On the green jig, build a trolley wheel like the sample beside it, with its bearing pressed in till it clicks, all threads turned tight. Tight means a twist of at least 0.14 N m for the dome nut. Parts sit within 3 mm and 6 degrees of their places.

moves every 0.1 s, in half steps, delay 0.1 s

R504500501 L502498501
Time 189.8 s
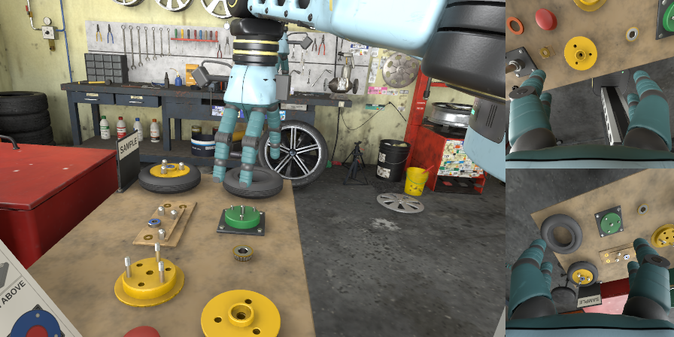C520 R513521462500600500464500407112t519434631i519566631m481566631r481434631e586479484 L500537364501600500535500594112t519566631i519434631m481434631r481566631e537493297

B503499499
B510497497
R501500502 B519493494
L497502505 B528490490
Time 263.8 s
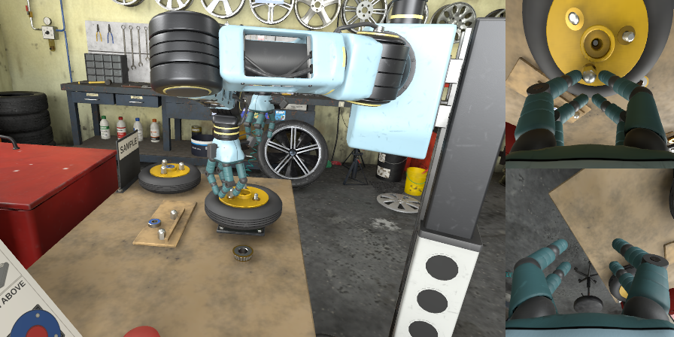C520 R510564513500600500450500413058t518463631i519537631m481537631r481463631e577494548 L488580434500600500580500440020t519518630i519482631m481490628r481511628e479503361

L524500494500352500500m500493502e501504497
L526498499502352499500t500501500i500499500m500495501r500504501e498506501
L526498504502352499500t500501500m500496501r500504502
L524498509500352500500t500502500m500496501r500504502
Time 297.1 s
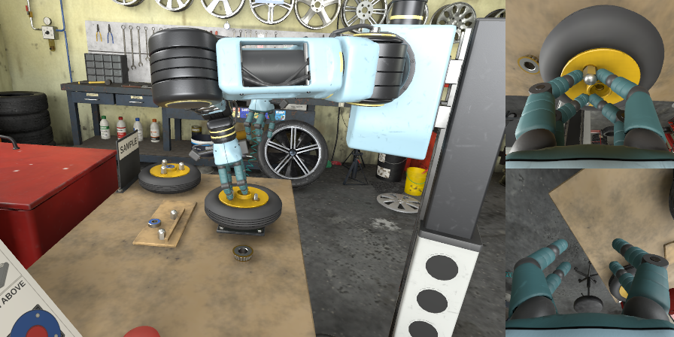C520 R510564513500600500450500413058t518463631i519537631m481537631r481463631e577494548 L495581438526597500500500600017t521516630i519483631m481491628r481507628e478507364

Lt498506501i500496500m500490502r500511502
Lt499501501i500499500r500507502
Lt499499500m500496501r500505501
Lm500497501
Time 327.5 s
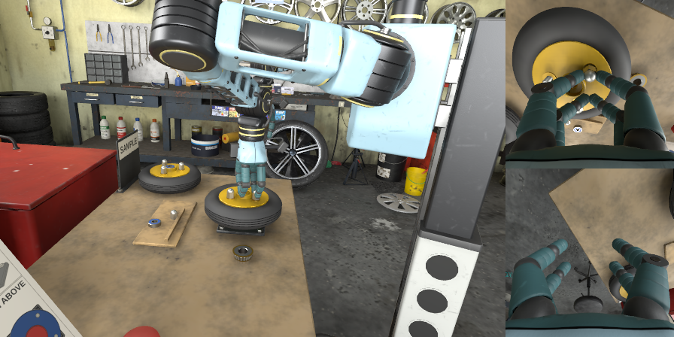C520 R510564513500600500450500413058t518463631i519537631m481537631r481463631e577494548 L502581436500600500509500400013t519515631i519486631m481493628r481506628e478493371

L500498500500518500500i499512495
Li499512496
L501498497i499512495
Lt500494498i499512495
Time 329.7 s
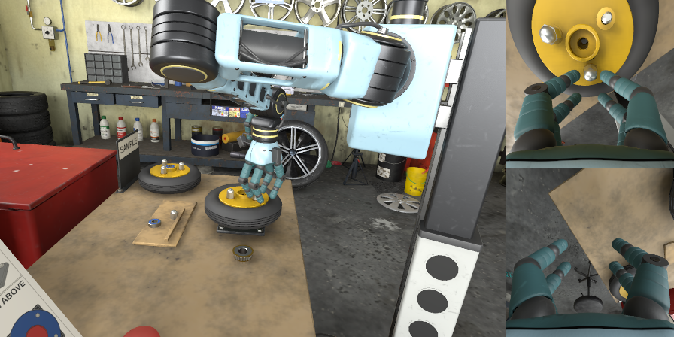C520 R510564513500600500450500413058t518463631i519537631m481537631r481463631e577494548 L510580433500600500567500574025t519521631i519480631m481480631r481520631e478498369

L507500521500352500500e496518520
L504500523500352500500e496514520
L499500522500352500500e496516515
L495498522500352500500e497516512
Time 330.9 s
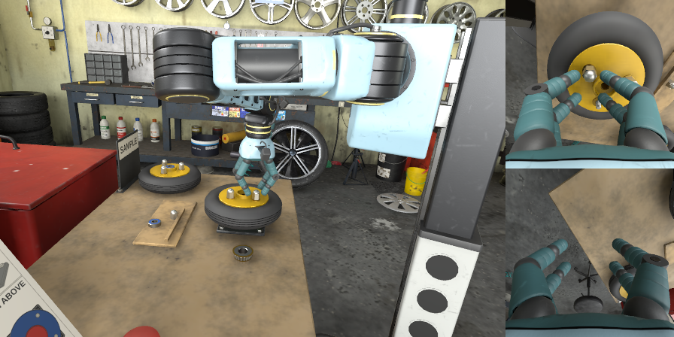C520 R510564513500600500450500413058t518463631i519537631m481537631r481463631e577494548 L505580441500600500407500462025t519521631i519480631m481480631r481520631e477507372

Le499496498
hold
hold
hold
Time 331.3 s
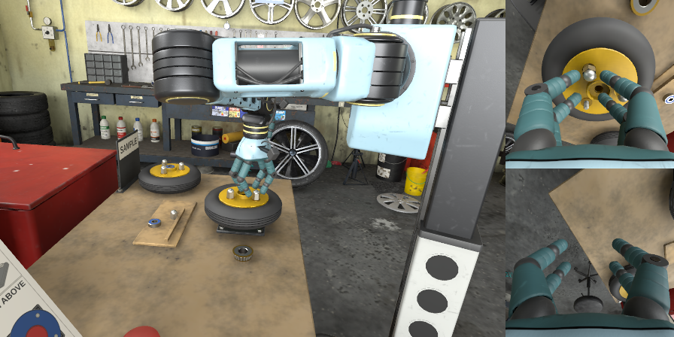C520 R510564513500600500450500413058t518463631i519537631m481537631r481463631e577494548 L504581441500600499414500449025t519521631i519480631m481480631r481520631e477507372

Lt500496500i500505500m500505500r500495500
L501498497500502500500
L502498499500504500500t500496500
L504498498500512500500t500496500i500504500m500503500r500496500
L510500502500546500500t500498499i500505498m500505498r500495498
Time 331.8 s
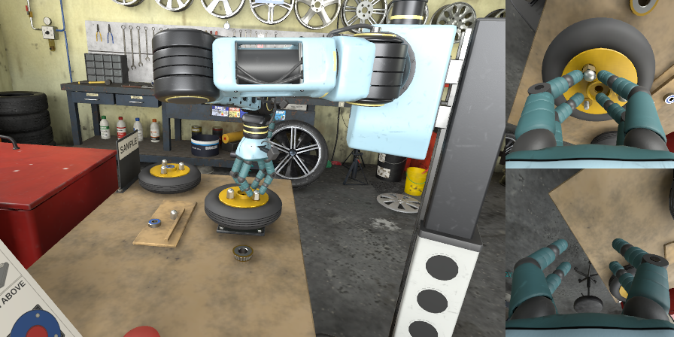C520 R510564513500600500450500413058t518463631i519537631m481537631r481463631e577494548 L504580441500600499413500451017t519517631i519484631m481485631r481516631e477507372

L514500502500586500500t500489496i500519492m500518492r500482492
L521500502501618502500t500482491i500530483m500529484r500471484
L523498498501634502500t500480490i500532481m500528483r500472483e497484512
L524500494500638500500t500480490i500532481m500523486r500477486
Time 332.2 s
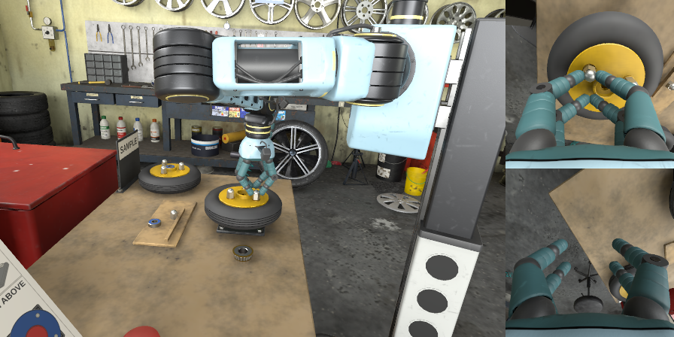C520 R510564513500600500450500413058t518463631i519537631m481537631r481463631e577494548 L506580441500600499401500488011t519514630i519486630m481495627r481506627e477506373

L522500490500640500500t500482492i500530483m500521487r500479487
L520500486500640500500i500529484m500520488r500480488
L516500482500640500500t500483493i500528485m500519489r500481489e501484497
L512500479500640500500t500484493i500527486m500518489r500482489
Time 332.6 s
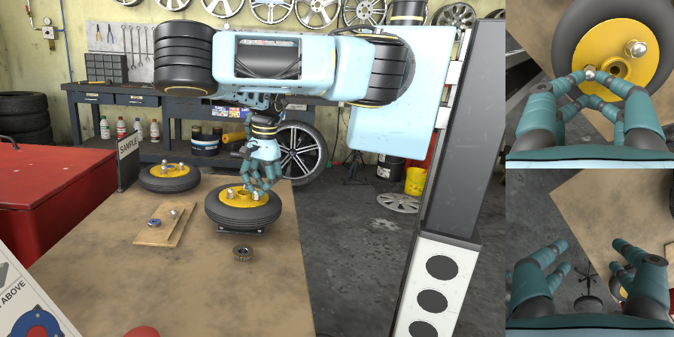C520 R510564513500600500450500413058t518463631i519537631m481537631r481463631e577494548 L510580440500600500431500572010t519513629i519487630m481495627r481505627e477503374

L510500478500640500500t500484493i500525487m500517490r500483490
L504500476500640500500t500486493i500524487m500516491r500484491
L500500476500640500500t500486494i500523488m500515492r500485492
L496500477500640500500t500487495i500522490m500514493r500486493e503484479
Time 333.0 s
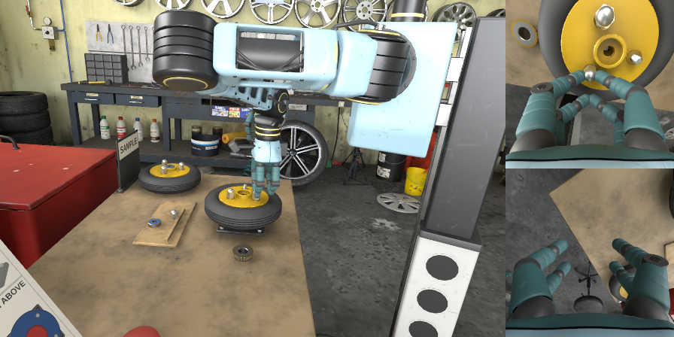C520 R510564513500600500450500413058t518463631i519537631m481537631r481463631e577494548 L511580437500600500496500600010t519513630i519487630m481495627r481505627e477501372

L493500479500640500500i500521490e503482479
L487500482500640500500m500513493r500487493e504480480
L484500485500640500500t500488495i500520490m500512493e504480485
L482500489500640500500t500489495i500519491m500511494r500489494
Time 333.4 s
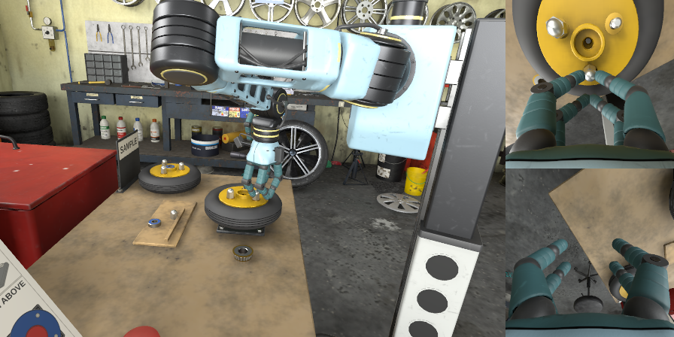C520 R510564513500600500450500413058t518463631i519537631m481537631r481463631e577494548 L509580433500600500577499563010t519514630i519487630m481495628r481506628e478498368

L481500491500640500500t500490496i500518492m500510495r500490495
L480500496500642500500i500517492
L480500500501642502500m500509495
L481500506501640502500r500491495e501486506
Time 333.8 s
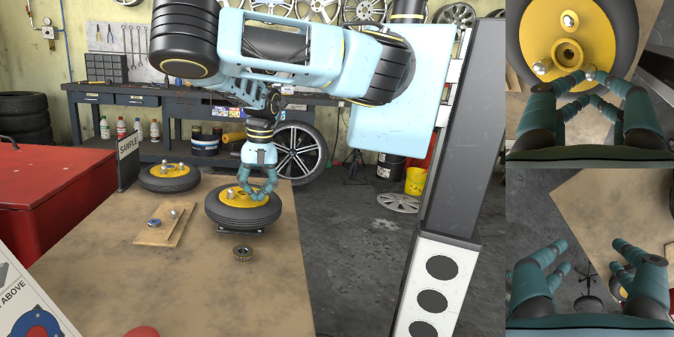C520 R510564513500600500450500413058t518463631i519537631m481537631r481463631e577494548 L506580432501600500599499486011t519514630i519487630m481495628r481506628e478496366

L483498510501640502500m500509496e500484515
L486498513498640501500
L488500517498640501500
L493500519500640500500
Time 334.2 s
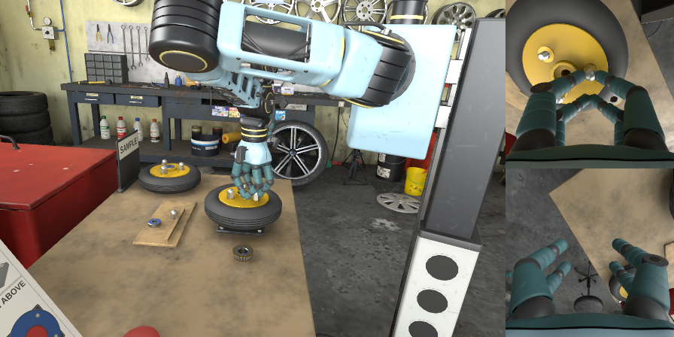C520 R510564513500600500450500413058t518463631i519537631m481537631r481463631e577494548 L503580433500600500565500424011t519514630i519487630m481494628r481506628e478494368

L498500519500634500500
L500500513501596502500
hold
hold
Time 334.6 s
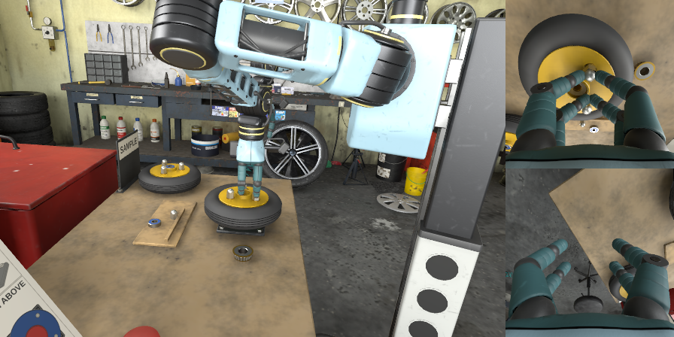C520 R510564513500600500450500413058t518463631i519537631m481537631r481463631e577494548 L502581437500600499495499400011t519513630i519487630m481494628r481506628e478493372

L502498499500504500500
Lt500491497i500516493r500491496
hold
hold
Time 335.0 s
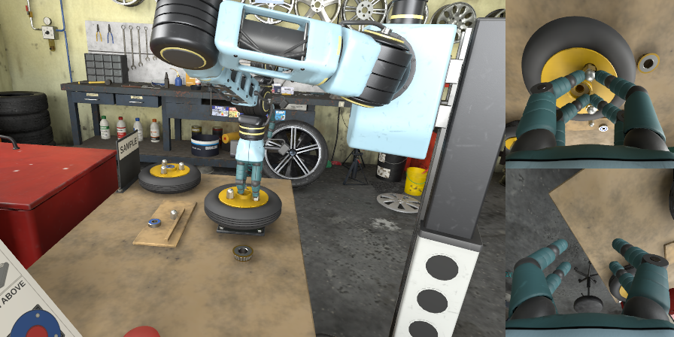C520 R510564513500600500450500413058t518463631i519537631m481537631r481463631e577494548 L502580437500600499487499401011t519514630i519487630m481494628r481506628e478493372

Lt500495498i500508497m500504498r500496498
L501500497500498500500t500500499i500499500m500499500r500500499
L501500497500496500500t500502500i500498500m500498500r500502500
L503500497500488500500t500504500i500496500m500496500r500504500e500496500
L502500490500454500500
L504500485500414500500t500502500
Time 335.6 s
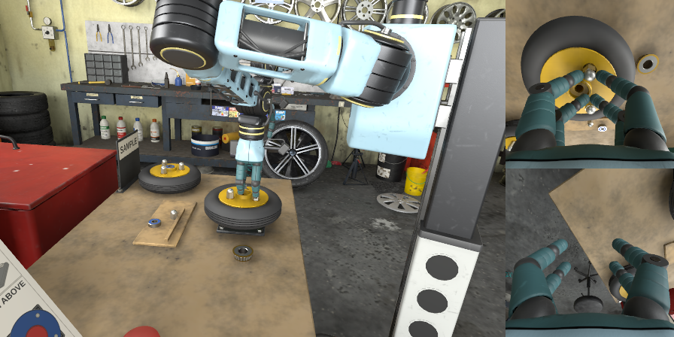C520 R510564513500600500450500413058t518463631i519537631m481537631r481463631e577494548 L502580437500600499490499400016t519516630i519484631m481492628r481508628e478493372

L506500480500382500500m500494501r500505501
L510498478500366500500t500501501i500499500m500492502r500507502e503506477
L513498481500360500500i500499500r500507502e502506479
L517498484500360500500m500494502r500506502e501508484
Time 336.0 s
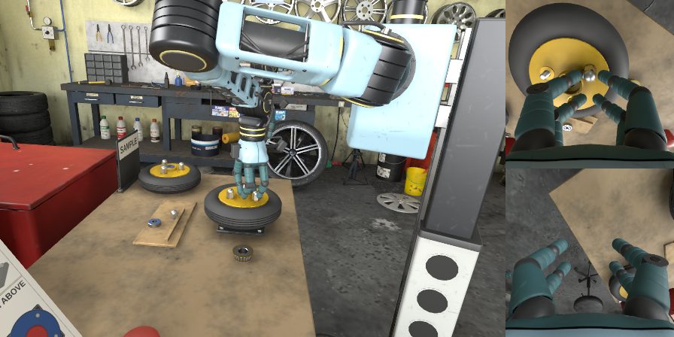C520 R510564513500600500450500413058t518463631i519537631m481537631r481463631e577494548 L503580434500600499556499417021t519518631i519482631m481485629r481514629e478494368

L520500486500360500500i500499500e500508491
L522500490500360500500
L523500496500358500500
L524500500500358500500
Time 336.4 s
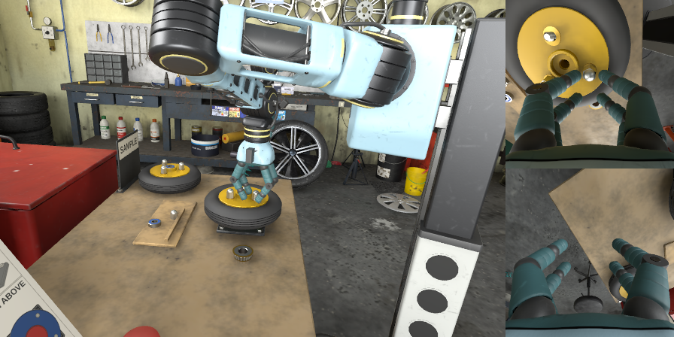C520 R510564513500600500450500413058t518463631i519537631m481537631r481463631e577494548 L506580432501600500599499485022t519519631i519481631m481481631r481519631e478496367

L524500504500360500500e496514511
L521500508500360500500e496512515
L519502513500360500500t499501500e495516518
L516506517500360500500e495518522
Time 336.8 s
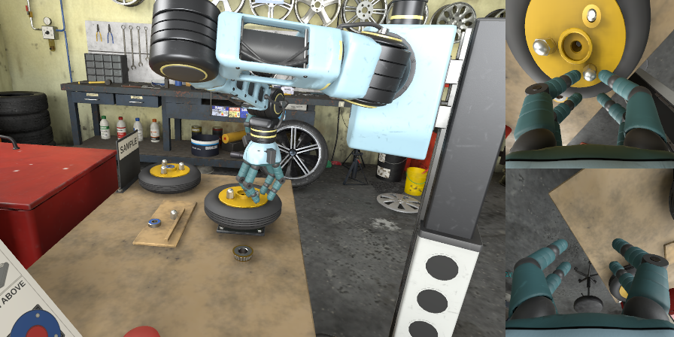C520 R510564513500600500450500413058t518463631i519537631m481537631r481463631e577494548 L509581433500600500578500563022t519519631i519481631m481481631r481519631e477498369

L513510518500360500500e496522524
L508512518500366500500e496524520
L506508513500404500500e497518512
Le498508505
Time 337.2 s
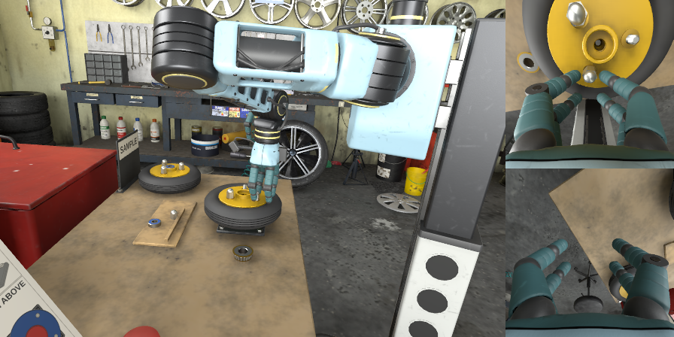C520 R510564513500600500450500413058t518463631i519537631m481537631r481463631e577494548 L511582436500600500518500598023t518520631i519481631m481481631r481519631e477501372

hold
hold
hold
hold
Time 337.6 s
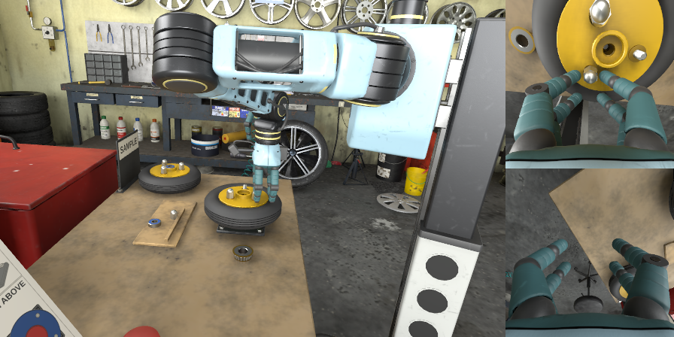C520 R510564513500600500450500413058t518463631i519537631m481537631r481463631e577494548 L511582436500600500496500600023t518520631i519481631m481481631r481519631e477502373

L500500500t500495500i500504500m500505500r500496500
L500500500501502502500
L499500498t500495500i500504500r500496500
L501500497500504500500t500495500i500504500m500505500r500496500
L501500497500504500500t501500500i500504500m500505500r500496500
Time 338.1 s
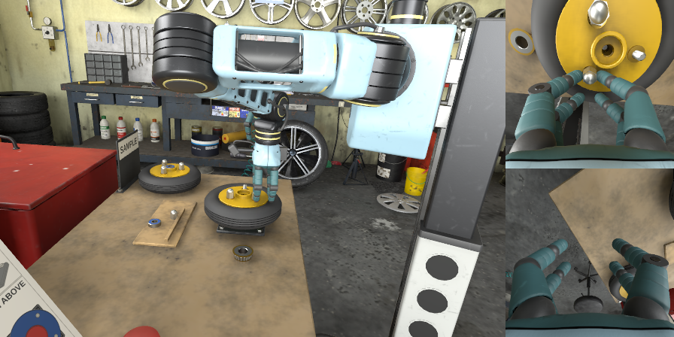C520 R510564513500600500450500413058t518463631i519537631m481537631r481463631e577494548 L511583437500600500497500600015t518515631i519484631m481486631r481515631e477502373

L501500497500512500500i500499500r500496500
L500500491500542500500t500492496i500510496m500509496r500491496
L498500486500576500500t500478489i500529484m500526484r500474484
L496498482500602500500t500468481i500543469m500538469r500462470
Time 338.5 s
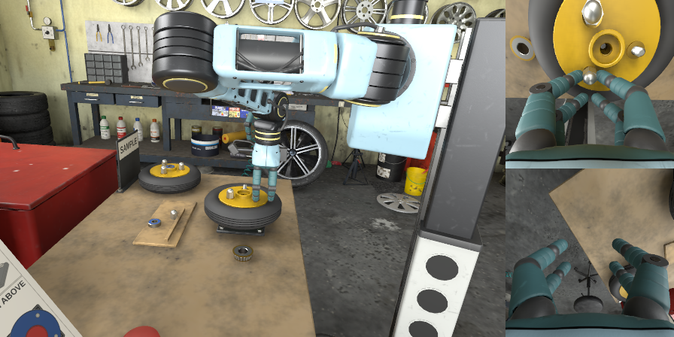C520 R510564513500600500450500413058t518463631i519537631m481537631r481463631e577494548 L511583436500600500511500599013t519514631i519485631m481493629r481508629e477502373

L494498483500610500500t500466478i500545462m500537466r500463467e502482486
L493498484500606500500e502482486
L492498486500596500500t499467478e502482490
L491498489500578500500i500545462
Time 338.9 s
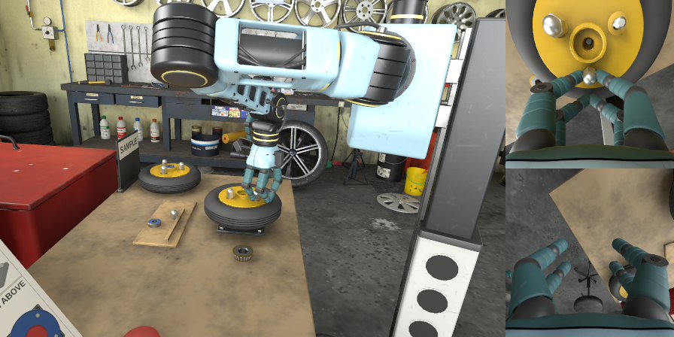C520 R510564513500600500450500413058t518463631i519537631m481537631r481463631e577494548 L510583433500600500571500570010t520513630i519487630m481496627r481505627e477499370

L492498493501562502500
L495498494501542502500
L498498496500528500500
L498498496500516500500
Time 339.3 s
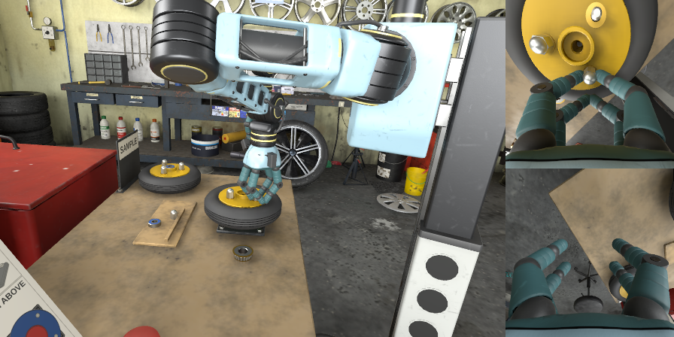C520 R510564513500600500450500413058t518463631i519537631m481537631r481463631e577494548 L508583432500600500588500548010t520513630i519487630m481496627r481505627e477498369

hold
hold
hold
Lt499474485i501538474m500529477r500471478
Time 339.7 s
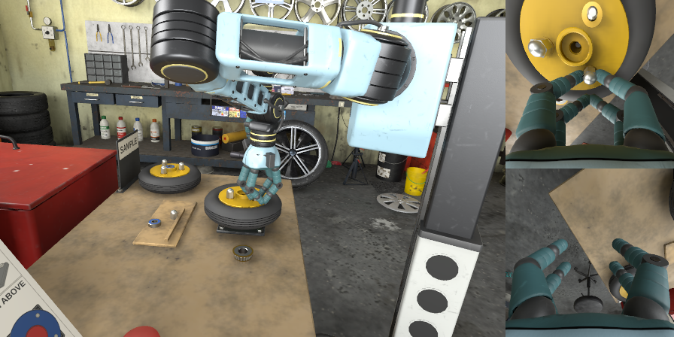C520 R510564513500600500450500413058t518463631i519537631m481537631r481463631e577494548 L508583432500600500590500544010t520513630i519487630m481496627r481505627e478498369

Lt499490496i500515494m500511494r500489494
Lt500501500i500499500m500499500r500501500
Lt500503500i500497500m500497500r500503500
L502498499t500504500i500495500m500495500r500505500
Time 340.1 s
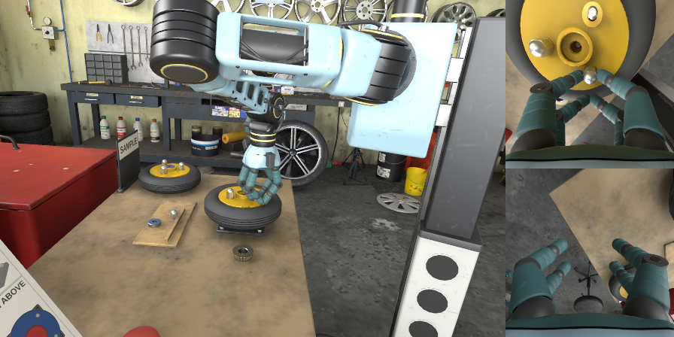C520 R510564513500600500450500413058t518463631i519537631m481537631r481463631e577494548 L508583432500600500590500544014t520515631i519485631m481494628r481507628e478498369

Lt499506500i500493500m500489502r500510502
Lt498507500m500488502r500511502
Lt498503500i500497500m500490502r500509502
Lm500493502r500506502
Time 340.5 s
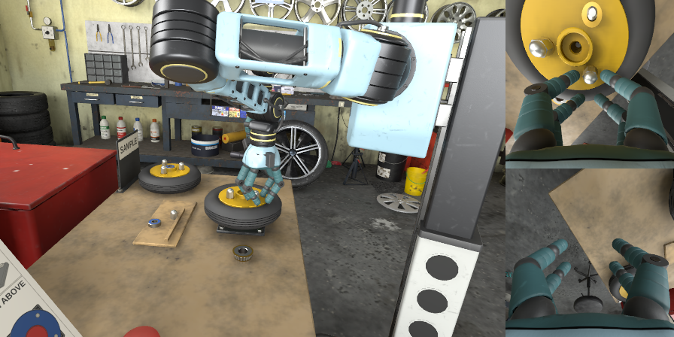C520 R510564513500600500450500413058t518463631i519537631m481537631r481463631e577494548 L508583432500600500590500544028t519523631i519478631m481483630r481517629e478498369

hold
L502496499r500503501
L501482497500498500500
L496466500500494500500
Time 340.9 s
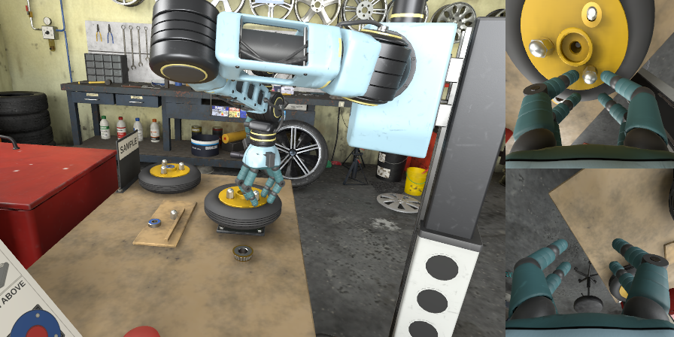C520 R510564513500600500450500413058t518463631i519537631m481537631r481463631e577494548 L508582432500600500590500544027t518522631i519478631m481479631r481521631e478498369

L469456503500484500500t500500501
L437456511500472500500
L397468516500458500500
L371482521500448500500
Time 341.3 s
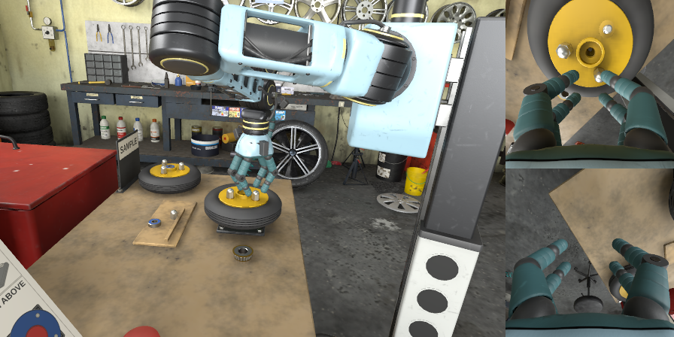C520 R510564513500600500450500413058t518463631i519537631m481537631r481463631e577494548 L499575434500600500583500556028t518522631i519478631m481479631r481522631e479495364

L354496522500442500500e501500497
L350508522501440502500e497504512
L353530521501440502500e493514527
L367552521501440502500
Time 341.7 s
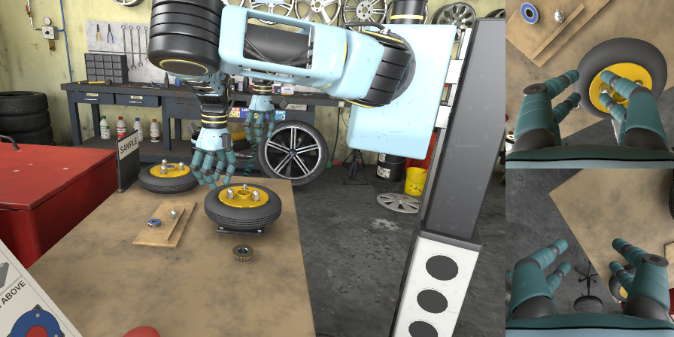C520 R510564513500600500450500413058t518463631i519537631m481537631r481463631e577494548 L474576438501600500559499581027t518522631i519478631m481479631r481522631e479496365

L397576514501446502500
L430588510500452504500
L462584504500464504500
L484568503500474504500
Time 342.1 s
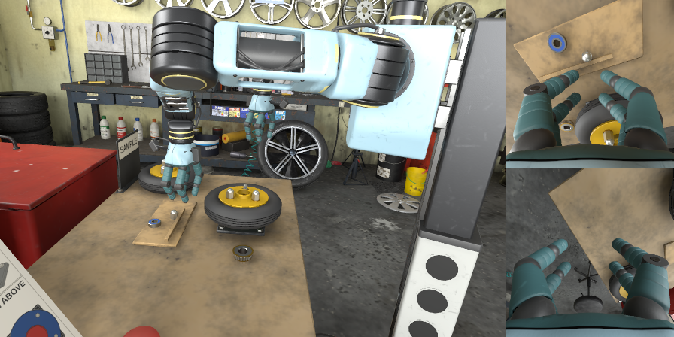C520 R510564513500600500450500413058t518463631i519537631m481537631r481463631e577494548 L460588440501600500535499594027t518522631i519478631m481479631r481522631e477501371

L496542500
L502520499501494502500
hold
hold
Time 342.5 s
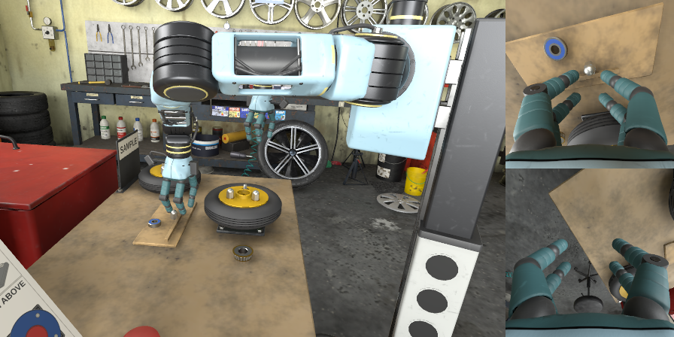C520 R510564513500600500450500413058t518463631i519537631m481537631r481463631e577494548 L458595440500600500527500596027t518522631i519478631m481479631r481522631e477505374

hold
L502506499500502500500t500499500m500501500
L501512497500504500500t500494498i500508498m500508498r500492498
L501520497t500497500i500503500m500502500r500498500
L502522499t500493498i500510497m500510497r500490497
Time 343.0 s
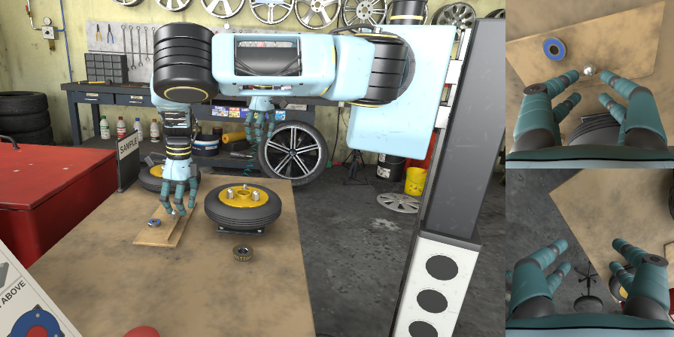C520 R510564513500600500450500413058t518463631i519537631m481537631r481463631e577494548 L458596440500600500528500596025t518520631i519479631m481480631r481521631e477506374

L502522499t500501501i500499501m500498501r500501501
L502518499
hold
L502504499
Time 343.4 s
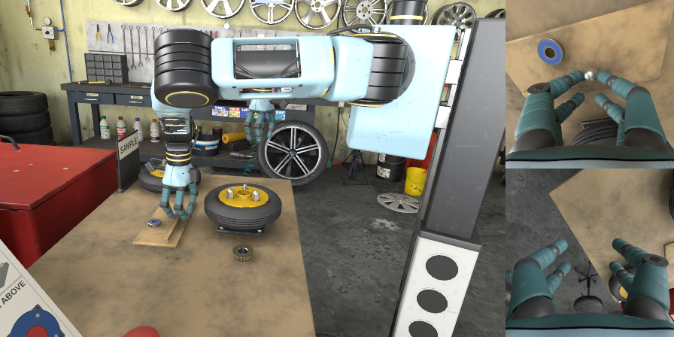C520 R510564513500600500450500413058t518463631i519537631m481537631r481463631e577494548 L458600440500600500529500596019t518518631i519483631m481483631r481517631e477508375

hold
Li500499500
hold
Lt500502500
Lt500497499i500505499m500506499r500495499
Lt500485494i500522491m500523490r500478491
Lt500473486i500538477m500538476r500462477
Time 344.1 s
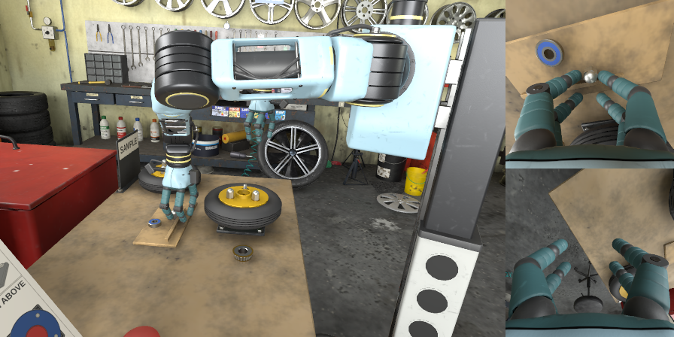C520 R510564513500600500450500413058t518463631i519537631m481537631r481463631e577494548 L458600440500600500529500596018t518517631i519483631m481484631r481516631e477508375

Lt500472484i500539472m500538472r500462473
L502490499500498500500t500479489i500532480m500523485r500477485
L502476499500494500500t500483493i500527485m500517490r500482490
L507456501500480500500
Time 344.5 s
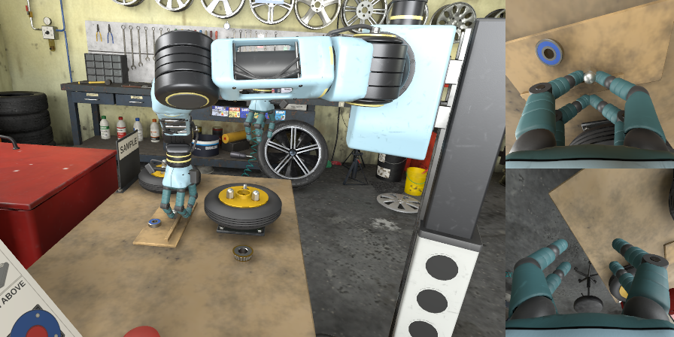C520 R510564513500600500450500413058t518463631i519537631m481537631r481463631e577494548 L458600440500600500528500596011t518513629i519486630m481495626r481505627e477508375

L515438504500456500500r500482489
L534426513500428500500e501460493
L559420524500402500500e501454502
L586426534500386500500t500481491i500529483m500520488r500480487
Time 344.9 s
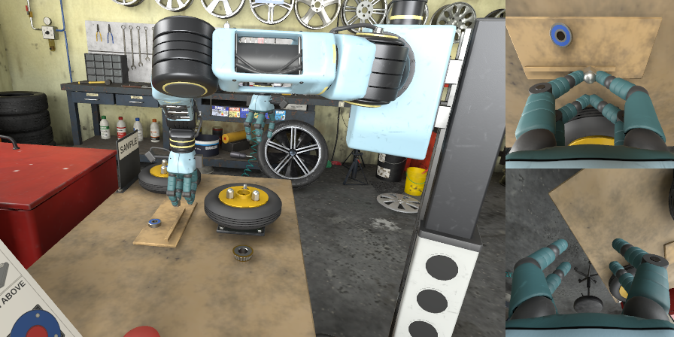C520 R510564513500600500450500413058t518463631i519537631m481537631r481463631e577494548 L462589441500600501500499600011t518513629i519486630m481495627r481505627e477503373

L605438542500376500500t500481490i500530482m500521487r500479486
L616452548499372498500t500481491i500529483m500520488r500480487
L622462550499370498500
L618470547501378497500e502482563
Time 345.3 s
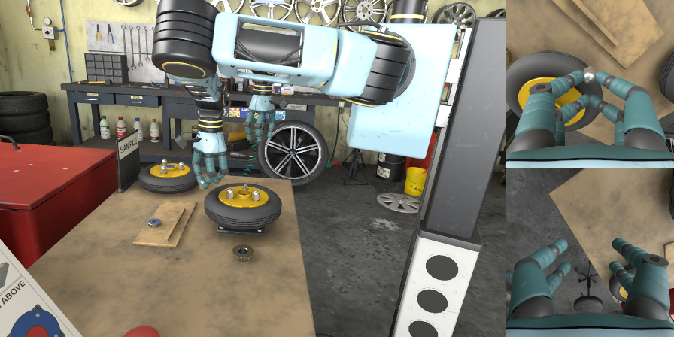C520 R510564513500600500450500413058t518463631i519537631m481537631r481463631e577494548 L479579449499600500434499575011t518513629i519486630m481495627r481505627e477497376

L608476543501390497500e505482564
L588480535502410499500t500482492m500519488r500481488
L567486527499430498500
L544490515499454498500
